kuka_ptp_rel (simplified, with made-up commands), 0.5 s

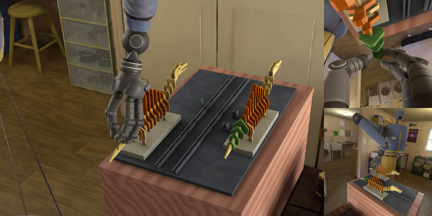R joints 105 42 -138 128 -77 3 -125, 447 -382 114, -33 -33 -88, 43 -88 17, 19, tips 0 -21 176, 15 24 178, -15 17 176. Torso joints 839. Base. Camera 284 -1552 927, 20 82 -53, 96 -27 -5

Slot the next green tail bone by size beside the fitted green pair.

PTP_REL {A1 -0.18, A2 -0.06, A3 0.00, A4 -0.18, A5 0.06, A6 -0.10, A7 -0.07}
GRIP(4.2)
